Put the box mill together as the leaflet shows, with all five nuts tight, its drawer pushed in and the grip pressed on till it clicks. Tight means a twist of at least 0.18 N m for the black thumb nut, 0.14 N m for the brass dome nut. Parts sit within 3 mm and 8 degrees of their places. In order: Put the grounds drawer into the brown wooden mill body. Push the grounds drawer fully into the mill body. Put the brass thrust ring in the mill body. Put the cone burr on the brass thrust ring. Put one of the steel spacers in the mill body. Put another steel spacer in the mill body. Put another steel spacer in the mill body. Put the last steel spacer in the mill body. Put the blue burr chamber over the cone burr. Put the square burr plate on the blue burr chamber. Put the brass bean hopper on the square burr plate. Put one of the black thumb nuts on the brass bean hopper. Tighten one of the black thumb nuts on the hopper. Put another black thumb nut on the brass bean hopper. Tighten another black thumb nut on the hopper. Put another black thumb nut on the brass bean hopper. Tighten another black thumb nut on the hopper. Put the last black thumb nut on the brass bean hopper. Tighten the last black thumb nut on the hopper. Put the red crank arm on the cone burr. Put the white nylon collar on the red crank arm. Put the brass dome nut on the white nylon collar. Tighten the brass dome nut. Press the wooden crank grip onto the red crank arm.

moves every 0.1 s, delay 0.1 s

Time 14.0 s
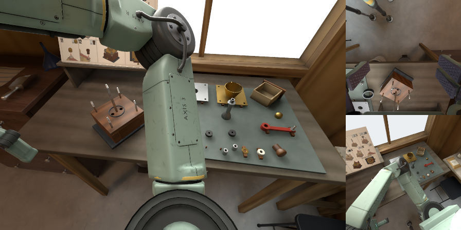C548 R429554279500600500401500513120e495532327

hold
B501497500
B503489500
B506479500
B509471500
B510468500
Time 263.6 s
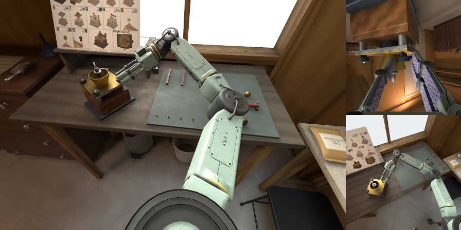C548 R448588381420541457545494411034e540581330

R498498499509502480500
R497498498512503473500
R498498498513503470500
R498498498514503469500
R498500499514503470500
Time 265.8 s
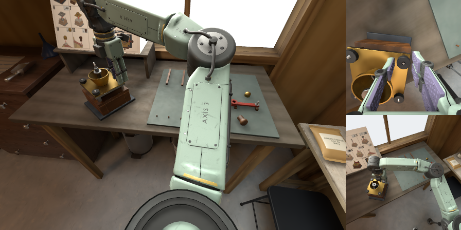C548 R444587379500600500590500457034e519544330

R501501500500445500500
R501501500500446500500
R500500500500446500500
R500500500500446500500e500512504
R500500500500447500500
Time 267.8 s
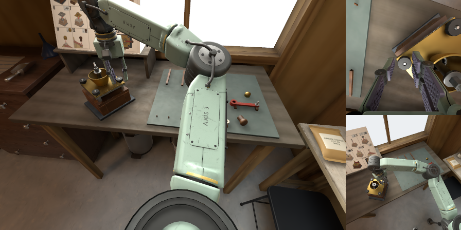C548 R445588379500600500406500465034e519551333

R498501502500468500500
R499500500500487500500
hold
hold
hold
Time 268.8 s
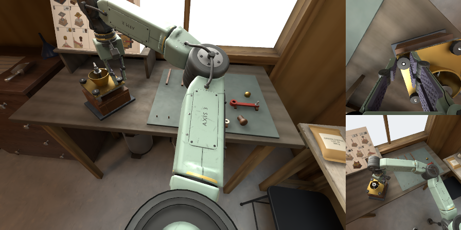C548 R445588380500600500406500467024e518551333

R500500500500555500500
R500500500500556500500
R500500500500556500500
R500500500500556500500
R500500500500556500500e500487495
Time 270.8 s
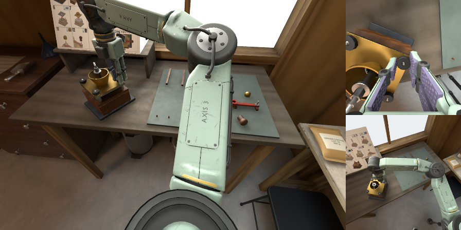C548 R445588379500600500584500445024e519540329

R500500500500555500500e500502501
R500500500500556500500
R500500500500556500500
R500500500500553500510
R500500500500533500500e500497499
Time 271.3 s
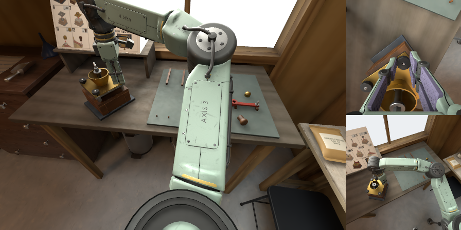C548 R445588379500600500499500400024e518538328

R500500500500514500500
hold
hold
hold
R501500500500477500500
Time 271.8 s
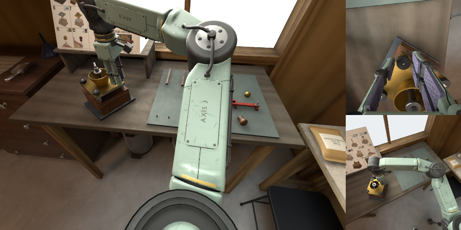C548 R445588379500600500481500402034e518539328

R501500500500455500500
R500500500500445500500
R499500500500444500500
R500500499500445500500
R500500499500444500500
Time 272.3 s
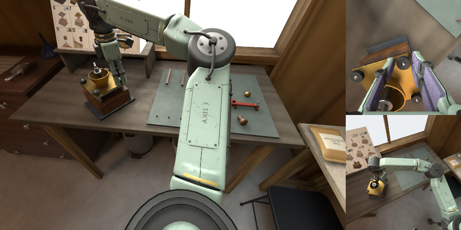C548 R445588379500600500564500423034e519543330

R500500500500443500500
R500500500500444500500
R500500500500444500500
R501500499500444500500
R500500500500443500500
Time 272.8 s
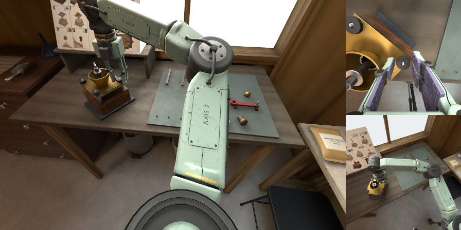C548 R445588379500600500599500514034e519548332

R501500500500444500500
R500500500500444500500
R501500500500443500500
R501500500500444500500e500500500
R501500500500444500500
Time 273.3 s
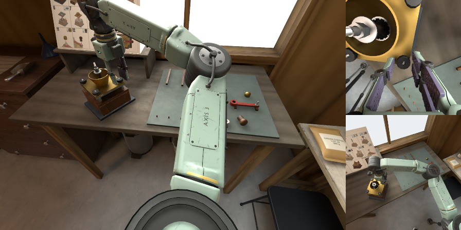C548 R445588379500600500539500592034e519551333

R503500501500445500500
R503500501500444500500
R503500502500443500500e502495498
R500500502500443500500
R499499502500443500500
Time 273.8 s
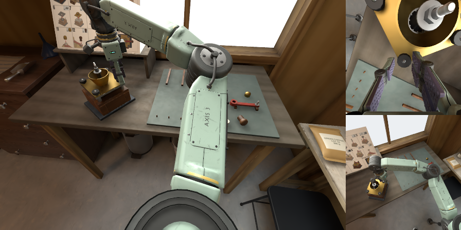C548 R446588380500600500443500582034e520551333

R498500501500445500500
R499500500500445500500e499501500
R499500498500444500500e501492497
R499500497500445500500
R500500498500444500500
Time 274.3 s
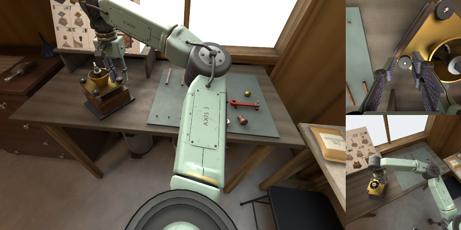C548 R446588379500600500400500495034e519550333

R499500499500444500500
R498500501500447500465
R498500501500465500500
hold
hold
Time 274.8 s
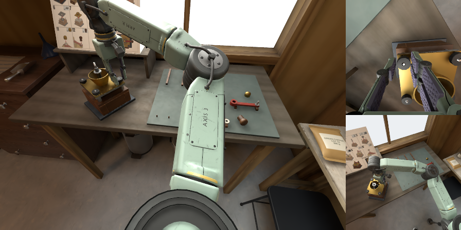C548 R445588379500600500427500431025e518553334

hold
hold
R500500500500504500500
R500500500500522500500
R500500500500543500500
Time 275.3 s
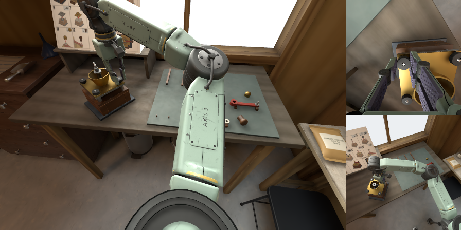C548 R445588379500600500419500441024e518552334

R500500500500554500500
R500500500500557500500
R500500500500555500500
R500500500500556500500
R501500500500555500500
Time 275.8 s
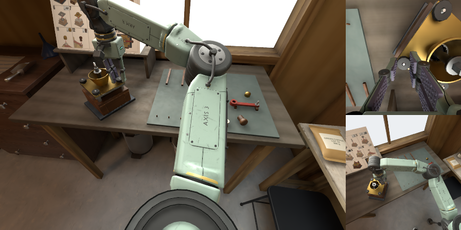C548 R445588379500600500407500536024e519549332

R501500500500556500500
R501500500500556500500
R501500500500556500500
R501500500500556500500
R501500500500556499500
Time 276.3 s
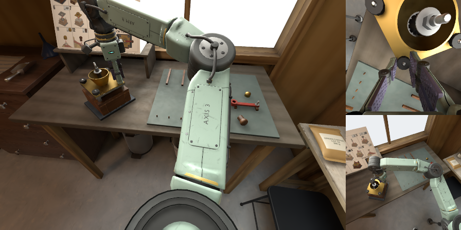C548 R445588379499600500481500598024e520544330

R501500500499555499500
R501500500499557500500
R501500500500556500500e500496498
R501500500500557499500
R501500500499557499500e499498499
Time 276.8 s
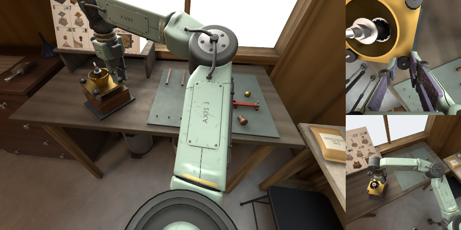C548 R445588379499600500573500568024e519540329

R501500500499556500500e500503502
R501500499500555500500
R501500499500556500500e500498499
R501500499499556500500e500503501
R501500499499556500500
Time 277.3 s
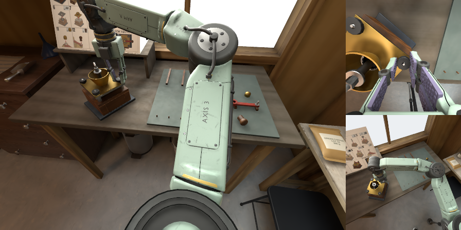C548 R445588379500600501596501474024e519540329

R501500499499556500500e500501501
R501500499499556500500e500503502
R500500499499556500500
R500500499499556500500
R500500499499556499500
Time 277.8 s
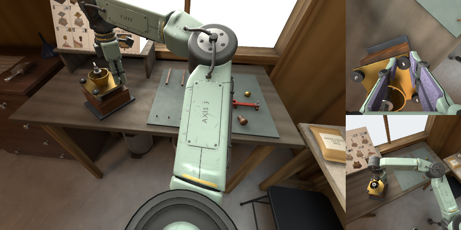C548 R445588379499600500528500404024e519539328

R500500499499552499510
R500500500499534500500
hold
R500500500500502500500
hold
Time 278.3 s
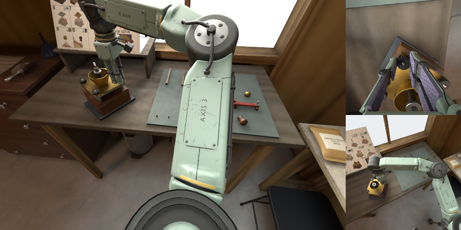C548 R445588379500600500479500402024e518535327

hold
hold
hold
hold
hold
R500500500500478500500
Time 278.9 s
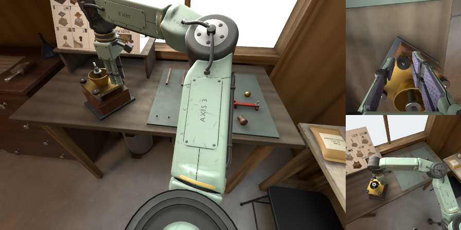C548 R445588379500600500479500402034e518536327

R500500499500455500500
R500500499500445500500
R499501499500444500500
R500501500500444500500
R500500500500443500500e502515506
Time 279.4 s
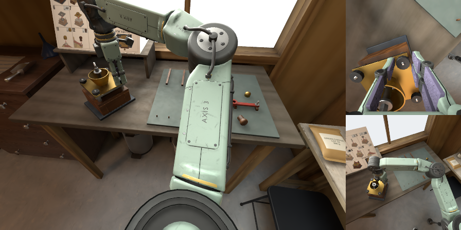C548 R445588379500600500565500424034e519541329

R500500500500445500500
R500500499500445500500
R500501499500444500500
R500500500500444500500
R500500500500445500500
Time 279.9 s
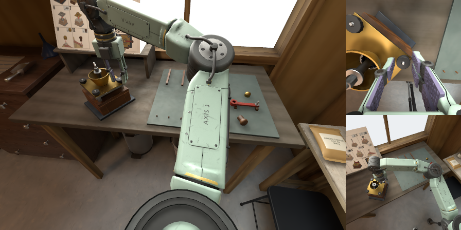C548 R445588379500600500599500514034e519547332

R500500500500444500500
R501500500500444500500
R501500500500445500500
R501500501500445500500
R501500500500444500500e501502500
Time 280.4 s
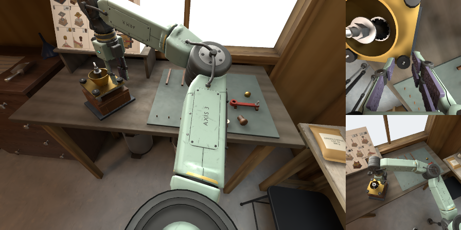C548 R445588379500600500541500591034e519551333

R502500501500444501500e503497498
R504500501500444500500
R503500501500445500500
R500500501500444500500
R499500502500445500500e499496499
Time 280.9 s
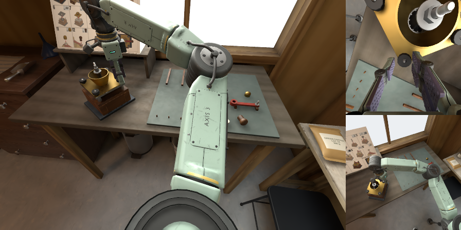C548 R446588380500600500444500583034e519552333

R499500502500445500500
R499500500500444500500
R498501498500444500500
R499500498500444500500e501495498
R499500498500444500500
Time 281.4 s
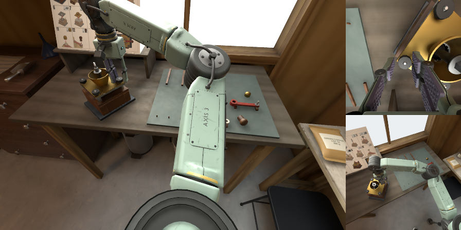C548 R445588379500600499400500497034e519551333

R499499499500444500500
R498501500500447501466
R499500501500467500500
R499500500500488500500
R499500500500498500500
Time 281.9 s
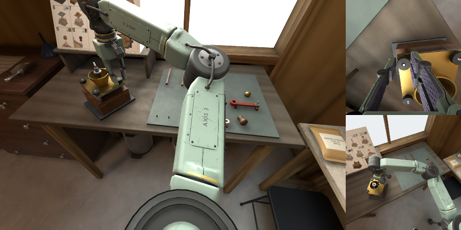C548 R445588379500600500425500434025e518552333

hold
hold
R500500500500504500500
R500500500500522500500
R500500500500543500500
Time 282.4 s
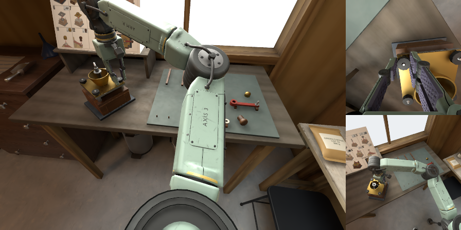C548 R445588379500600500418500443024e518552333

R500500500500555500500
R500500500500556500500e502489496
R500500500500555500500
R500500500500556500500
R500500500500557500500
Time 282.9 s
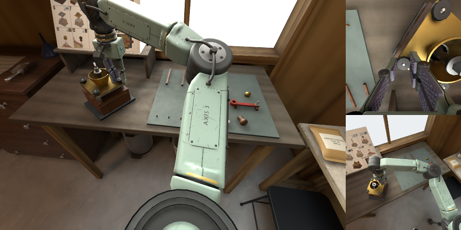C548 R445588379500600500407500538024e519547332

R501500500500557499500
R501500500500556499500
R501500500500556500500
R501500500500557500500
R501500500500556499500
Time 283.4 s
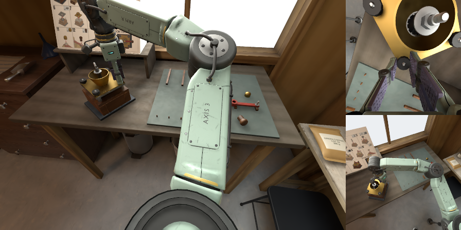C548 R445588379499600500494500600024e519542330

R501500500500555499500e498494498
R501500500499557499500e500500499
R501500500500556500500
R501500499500557500500e501502501
R501500499500555500500
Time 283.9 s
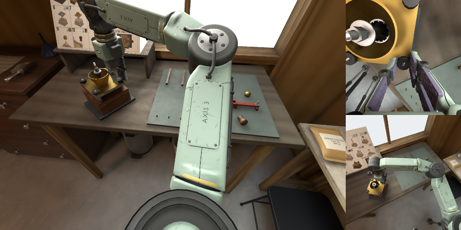C548 R445588379499600501576500565024e519541329

R501500499499555500500
R501500499499555500500e499502501
R501500499499556500500
R501500499499557500500e499498500
R500500499499556500500e499502502
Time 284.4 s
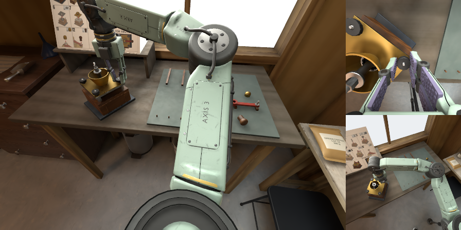C548 R445588379500600501596501471024e519540328

R500500499499555500500
R500500499499557500500e499500500
R500500499499556500500e499504502
R500500499499556500500
R500500499499556500500
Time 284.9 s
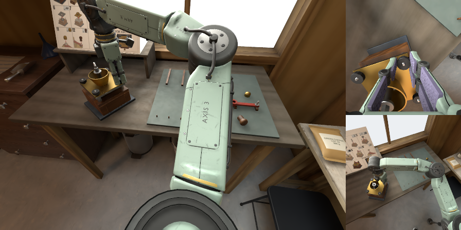C548 R445588379500600500526501403024e519540329

R500500499499553500510
R500500499499533500500
R500500500499512500500
hold
hold
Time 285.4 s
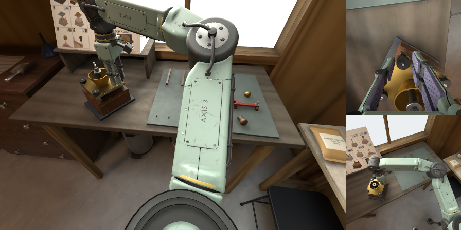C548 R445588379500600500476500403034e518537327

hold
R500500499500477500500
R500500499500455500500e501512506
R500500500500445500500
R499501500500445500500
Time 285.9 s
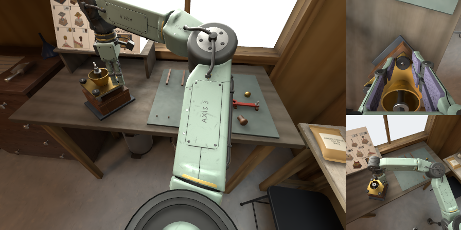C548 R445588379500600499527500404034e519541329

R499500500501445500500
R500500500501444500500
R501500500500445500500
R501501499500444500500
R500500499500444500500
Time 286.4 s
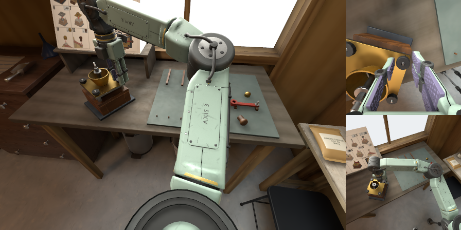C548 R445588379500600500596500471034e519546331

R500500500500444500500
R500500500500444500500
R500500500500444500500
R500500500500445500500
R500500500500444500500
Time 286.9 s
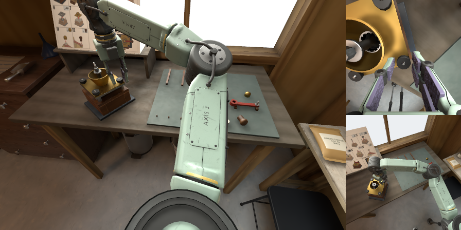C548 R445588379500600500575500566034e519550333

R501501500500444500500e502503500
R502500500500444500500e502498499
R503500501500445500500
R503500501500444500500
R502500502500443500500e500500500
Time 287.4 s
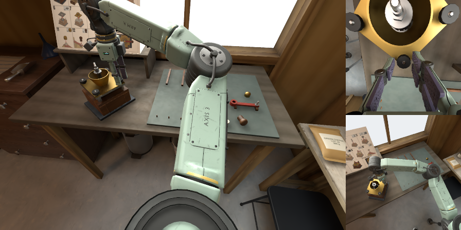C548 R446589379500600500484500599034e520552333

R501500502500443500500e500494498
R500499502500444500500
R499500501500444500500
R498501500500445500500
R498500499500445500500e501497498
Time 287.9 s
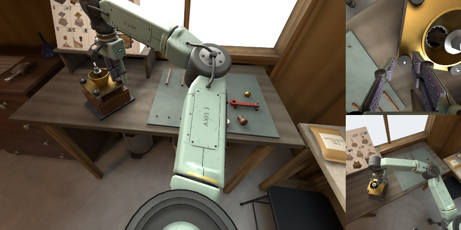C548 R446588380500600500407500538034e519552333

R498500498500445500500
R498499499500448500466
R498501499500467500500
R500500500500487500500
hold
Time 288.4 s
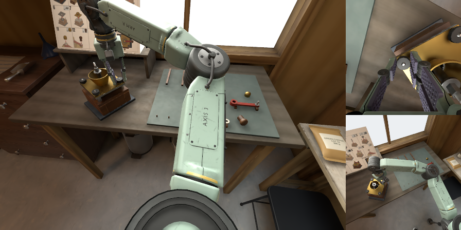C548 R445588379500600500405500469025e519552333

hold
hold
R500500500500504500500
R500500500500522500500
R501500500500543500500
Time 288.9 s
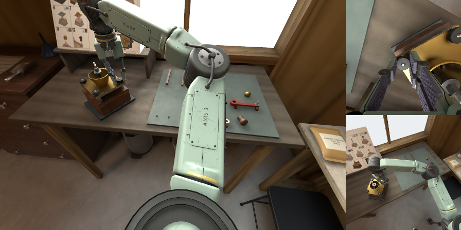C548 R445588379500600500402500481024e519552333

R501500500500554500500
R501500500500556500500
R501500500500557500500e501488496
R501500500500556500500
R501500500500557500500
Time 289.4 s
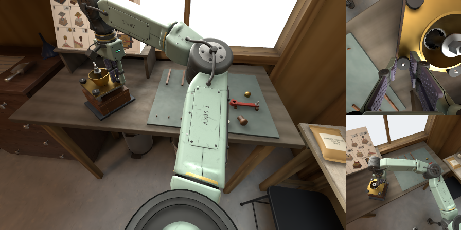C548 R445588379500600500431500573024e519547331

R501500500500555500500
R501500499500556500500
R501500499500557500500
R501500499500556500500
R501500499499556500500
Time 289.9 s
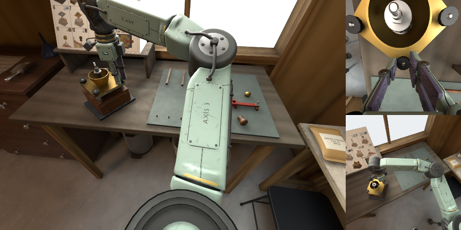C548 R445588379499600500525500597024e519541329

R500500499499555500500e499499500
R500500499499555499500
R500500499499557500500e499502501
R500500499499558500500e500503501
R500500499500558500500
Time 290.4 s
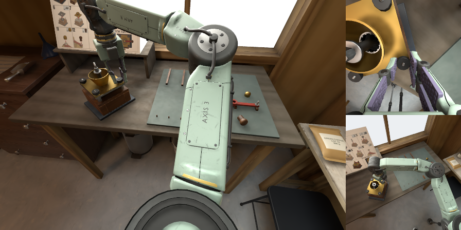C548 R445588379500600500595500530024e519541329

R500500500500556500500e499502502
R500500500499557500500
R500499500499558500500
R500499499500557500500e499501501
R499499498500554500500
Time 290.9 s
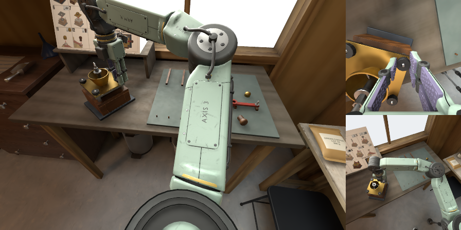C548 R445589379500600500576500435024e519541329

R500499500500534500500
R500499499500514500500
hold
hold
R500499499500514500500
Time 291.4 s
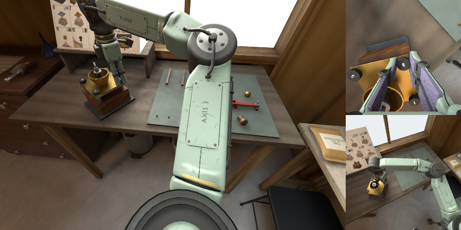C548 R445589379500600500553500415024e519540329

R500499499499529500500e499497499
R499499499500537500500e500503501
R499499499500536501500e501506503
R499499500500537501500
R499499500500535500500
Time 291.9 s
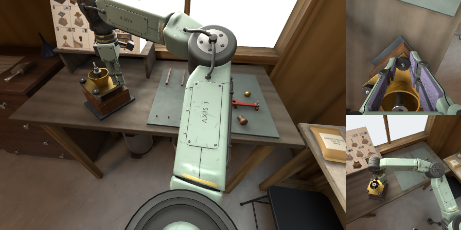C548 R445589379500600500498500400024e519541329

R500499499500523500500
R500499499500509500510
R500499499500502500509
hold
hold
